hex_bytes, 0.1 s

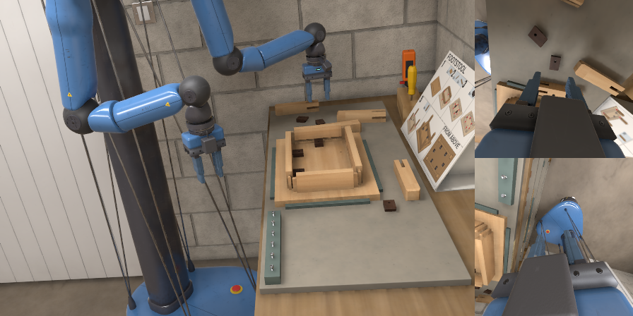R -149 586 1108, 0 100 0, -90 0 -44, 40. L 207 624 1668, 0 100 -1, 100 1 9, 52. Base. Camera 753, -6 44 89, 99 13 0

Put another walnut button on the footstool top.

8008008008008008009338128058E48028087F1728800800800
